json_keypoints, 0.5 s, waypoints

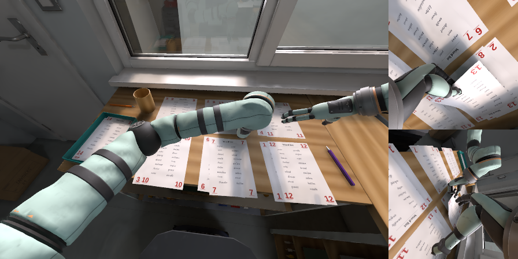R 528 -297 129, 37 -2 -93, 4 100 0, 81, tips 13 -19 98, 18 98 100, 3 98 100. L 573 -121 50, 86 -4 -50, 50 18 85, 0, tips 13 -33 105, 14 -44 106, 6 -37 58. Base. Head 6 36. Camera 235 7 452, 59 9 -80, 10 -99 -3
{"right": {"points": [483.9, -294.8, 240.3, 526.4, -346.9, 128.9, 530.3, -246.4, 128.9], "thumb": [12.6, -18.9, 98.3], "index": [17.5, 97.7, 99.6], "middle": [3.3, 98.1, 100.1]}, "left": {"points": [469.5, -115.9, 109.9, 578.3, -119.0, 58.4, 568.3, -122.7, 41.4], "thumb": [12.8, -32.9, 105.4], "index": [14.4, -44.3, 105.9], "middle": [5.7, -37.0, 57.7]}, "base": [0.0, 0.0, 0.000], "head": [0.107, 0.628]}

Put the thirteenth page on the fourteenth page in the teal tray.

{"right": {"points": [484.0, -294.8, 240.2, 526.5, -346.8, 128.8, 530.4, -246.3, 128.7], "thumb": [13.0, -18.9, 99.0], "index": [17.4, 96.9, 100.1], "middle": [3.4, 98.2, 100.0]}, "left": {"points": [482.2, -113.7, 307.7, 590.9, -117.3, 256.1, 580.9, -121.1, 239.1], "thumb": [12.7, -41.3, 102.8], "index": [14.8, -37.2, 103.4], "middle": [5.7, -37.0, 57.6]}}
